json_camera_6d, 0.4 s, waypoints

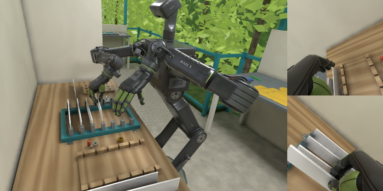R -243 24 978, -5 89 45, -92 13 -36, 0, tips 15 39 124, 24 54 125, 6 53 126, -10 40 57, -22 41 51. L -52 38 670, -6 90 43, 80 -22 56, 96, tips 15 12 123, 21 -106 124, 4 -106 125, -13 -107 122, -28 -104 102. Base. Camera 1434, 7 -90 -43
{"right": {"position": [-0.243, 0.024, 0.978], "rotation": [0.377, 0.439, -0.815, -0.925, 0.129, -0.358], "gripper": 0.000, "thumb": [0.015, 0.039, 0.124], "index": [0.024, 0.054, 0.125], "middle": [0.006, 0.053, 0.126], "ring": [-0.010, 0.040, 0.057], "little": [-0.022, 0.041, 0.051]}, "left": {"position": [-0.052, 0.038, 0.670], "rotation": [-0.601, -0.382, 0.702, 0.797, -0.216, 0.565], "gripper": 0.096, "thumb": [0.015, 0.012, 0.123], "index": [0.021, -0.106, 0.124], "middle": [0.004, -0.106, 0.125], "ring": [-0.013, -0.107, 0.122], "little": [-0.028, -0.104, 0.102]}, "base": [0.000, 0.000, 0.000]}

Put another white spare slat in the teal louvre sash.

{"right": {"position": [-0.243, 0.028, 0.984], "rotation": [0.403, 0.502, -0.765, -0.904, 0.090, -0.418], "gripper": 0.000, "thumb": [0.017, 0.054, 0.119], "index": [0.023, 0.048, 0.123], "middle": [0.005, 0.045, 0.122], "ring": [-0.011, 0.041, 0.057], "little": [-0.022, 0.041, 0.050]}, "left": {"position": [-0.052, 0.038, 0.670], "rotation": [-0.601, -0.381, 0.702, 0.797, -0.217, 0.564], "gripper": 0.096, "thumb": [0.015, 0.012, 0.123], "index": [0.021, -0.106, 0.124], "middle": [0.004, -0.106, 0.125], "ring": [-0.013, -0.107, 0.122], "little": [-0.028, -0.104, 0.102]}, "base": [0.000, 0.000, 0.000]}
